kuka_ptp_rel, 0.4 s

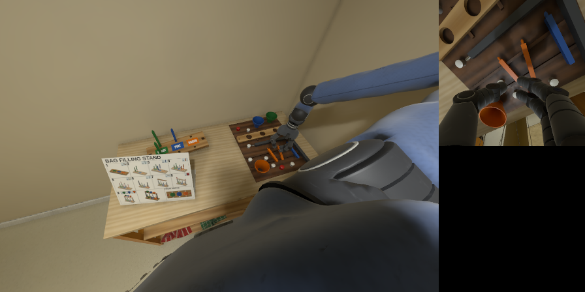R joints 18 101 -55 118 -50 -1 -107, 393 -651 123, 1 12 -99, -81 -58 -8, 17, tips 0 -21 177, 15 19 178, -15 19 178. Torso joints 920. Base. Head -31 53. Camera 116 -50 868, 51 -31 -80, -52 -85 0

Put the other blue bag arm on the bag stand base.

PTP_REL {A1 -2.23, A2 1.35, A3 -0.66, A4 -3.61, A5 -1.93, A6 -6.75, A7 -32.60}
GRIP(17.3)
SET_torso({t1 -1.9})
